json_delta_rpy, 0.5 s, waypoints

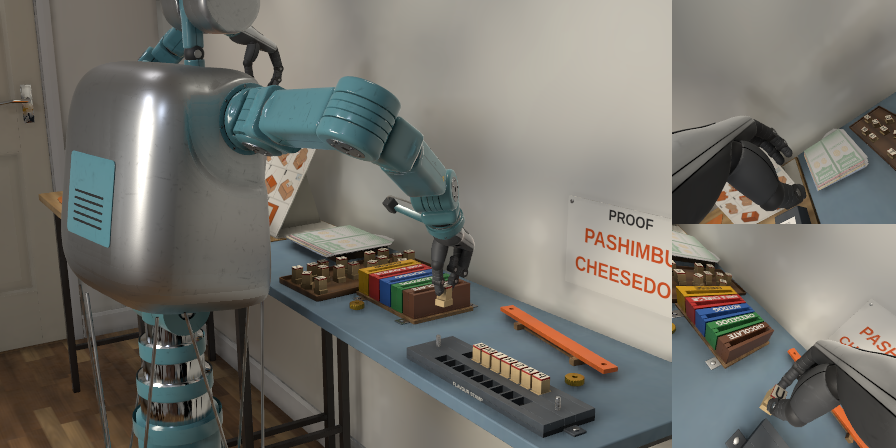R 336 -400 108, -8 17 -98, 99 9 -6, 5, tips 15 32 124, 16 59 125, 7 45 63. L 412 250 429, 0 0 -100, -100 0 0, 39, tips 15 -19 124, 24 -74 125, 6 -74 125. Base. Camera -729 -1403 589, 61 75 -24, 77 -64 -3

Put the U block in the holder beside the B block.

{"right": {"position": {"x": -37.8, "y": -98.2, "z": -11.3}, "rotation": {"roll": -0.3, "pitch": 0.9, "yaw": -14.7}, "grip": 0.00, "thumb": {"thumb_x": 1.9, "thumb_y": 17.5, "thumb_z": -5.9}, "index": {"index_x": 2.9, "index_y": -15.5, "index_z": -6.0}, "middle": {"middle_x": 0.0, "middle_y": 0.0, "middle_z": -0.1}}, "left": {"position": {"x": 0.2, "y": -0.1, "z": -0.1}, "thumb": {"thumb_x": 0.1, "thumb_y": 0.3, "thumb_z": 0.0}, "index": {"index_x": 0.1, "index_y": 0.8, "index_z": 0.2}, "middle": {"middle_x": 0.0, "middle_y": -0.2, "middle_z": 0.1}}, "base": {"forward": -0.1, "left": 0.0, "turn_left": 0.0}}
